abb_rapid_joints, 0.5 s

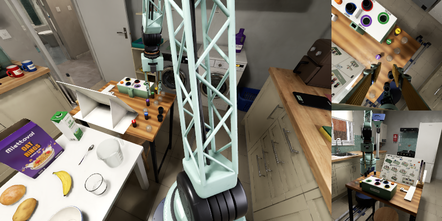R joints 27 25 115 1 38 7, 620 -303 151, 3 0 -100, -57 -82 -1, 46. Torso joints 85. Base. Camera 39 152 659, 52 -51 -69, -70 -71 0
MoveAbsJ [27.5,25.3,114.9,0.9,38.3,6.8], vmax, fine, tool0;
g_MoveTo 45.6;
Set_torso [85.0];
Set_base [0.0,0.0,0.0];

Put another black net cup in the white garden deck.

MoveAbsJ [29.6,25.3,125.3,0.4,29.4,4.9], vmax, fine, tool0;
Set_base [-0.1,-0.2,0.0];
